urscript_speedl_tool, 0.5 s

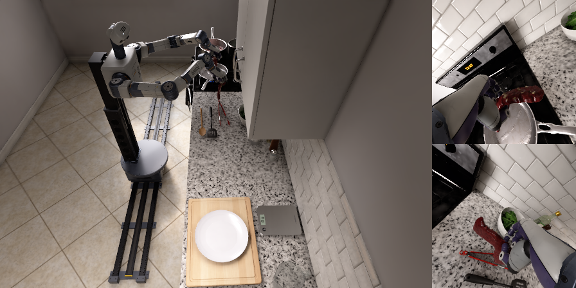R 37 1102 1561, 1 100 0, 99 -1 -11, 0, tips 17 43 104, 18 58 109, 6 45 63, -10 43 56, -22 41 51. L 4 1102 1861, 0 100 0, -98 0 -20, 0, tips 18 -39 104, 19 -58 106, 6 -45 63, -10 -43 56, -22 -42 51. Base. Camera 1333, 1 75 67, 100 -1 0

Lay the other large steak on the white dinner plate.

speedl(in_tool([0.000, 0.000, 0.000, 0.00, 0.00, 0.00]), a=5) # right
rq_move(255) # right
set_thumb([0.000, 0.000, 0.000]) # right
set_index([0.000, 0.000, 0.000]) # right
set_middle([0.000, 0.000, 0.000]) # right
set_ring([0.000, 0.000, 0.000]) # right
set_little([0.000, 0.000, 0.000]) # right
speedl(in_tool([-0.001, 0.000, 0.001, 0.00, 0.00, 0.00]), a=5) # left
rq_move(254) # left
set_thumb([0.000, 0.000, 0.000]) # left
set_index([0.000, 0.000, 0.000]) # left
set_middle([0.000, 0.000, 0.000]) # left
set_ring([0.000, 0.000, 0.000]) # left
set_little([0.000, 0.000, 0.000]) # left
set_base([0.009, -0.227, -0.090])
